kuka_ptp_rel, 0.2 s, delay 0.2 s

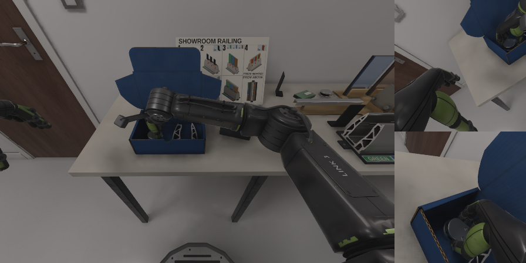R joints 84 0 -83 83 53 -73 54, 498 158 32, 1 0 -100, 86 52 1, 36, tips 14 22 124, 21 73 125, 4 75 125, -13 66 121, -28 69 109. L joints -2 78 48 129 88 -102 31, 326 389 186, 0 0 -100, -100 0 0, 96, tips 15 12 123, 21 -106 124, 4 -106 125, -13 -107 122, -28 -104 102. Torso joints 274. Base. Head 0 45. Camera 103 3 445, 71 0 -71, 0 -100 0

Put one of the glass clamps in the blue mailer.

R: PTP_REL {A1 -0.04, A2 -0.01, A3 -0.02, A4 -0.09, A5 -0.02, A6 0.07, A7 -0.05}
R: GRIP(19.5)
